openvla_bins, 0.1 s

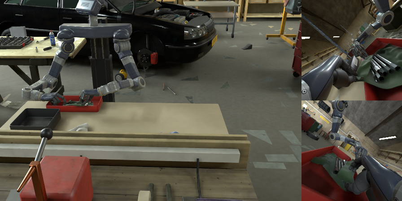R -609 31 2024, 63 71 30, 77 -56 -31, 40, tips 15 19 125, 24 74 126, 6 75 125, -10 40 67, -21 39 59. L -453 16 1956, -56 81 18, 83 53 20, 0, tips 16 -38 125, 26 -46 124, 6 -44 123, -10 -43 56, -22 -42 51. Base. Camera 1744, -1 -90 -43

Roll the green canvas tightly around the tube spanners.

128 128 128 128 128 128 107 128 128 128 128 128 128 128 128 128 128 128 128 128 128 128 128 128 128 128 128 128 1 128 128 128 128 128 128 128 128 128 128 128 128 128 128 128 128 128 128
